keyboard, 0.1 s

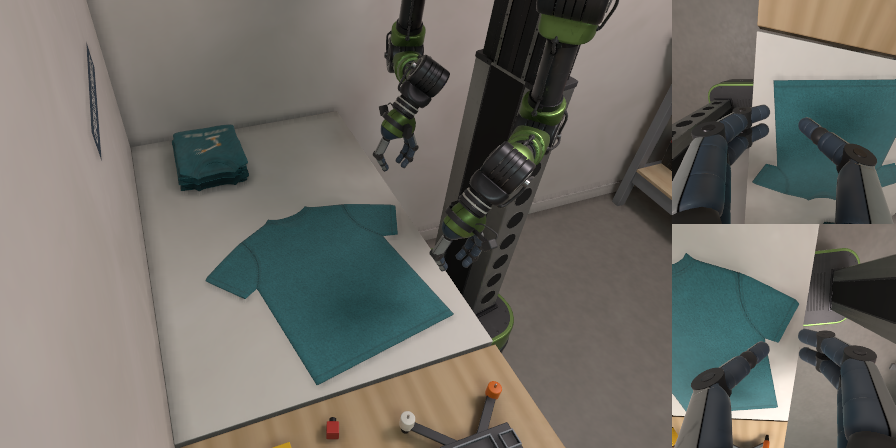R 166 811 1082, 0 100 0, 87 0 50, 32, tips 0 -25 145, 12 24 146, -12 24 146. L 266 812 746, 0 100 0, -91 0 -42, 32, tips 0 25 145, 12 -24 146, -12 -24 146. Base. Camera 1791, 2 69 72, 100 -2 0

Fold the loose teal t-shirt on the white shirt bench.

R> f9 L> f9
